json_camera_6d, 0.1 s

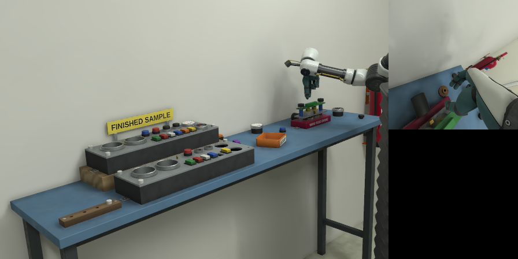R 559 -168 2212, 6 97 24, 28 -25 93, 36, tips 15 21 124, 24 72 125, 7 72 125, -10 40 66, -22 39 59. Base. Camera 535, -6 -97 -24
{"arm": {"position": [0.559, -0.168, 2.212], "rotation": [-0.958, -0.007, 0.287, 0.280, -0.247, 0.928], "gripper": 0.036, "thumb": [0.015, 0.021, 0.124], "index": [0.024, 0.072, 0.125], "middle": [0.007, 0.072, 0.125], "ring": [-0.010, 0.040, 0.066], "little": [-0.022, 0.039, 0.059]}, "base": [0.000, 0.000, 0.000]}

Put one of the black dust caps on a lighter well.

{"arm": {"position": [0.585, -0.163, 2.255], "rotation": [-0.974, 0.000, 0.228, 0.221, -0.249, 0.943], "gripper": 0.036, "thumb": [0.016, 0.022, 0.125], "index": [0.024, 0.072, 0.125], "middle": [0.007, 0.072, 0.125], "ring": [-0.010, 0.040, 0.065], "little": [-0.021, 0.039, 0.060]}, "base": [0.000, 0.000, 0.000]}
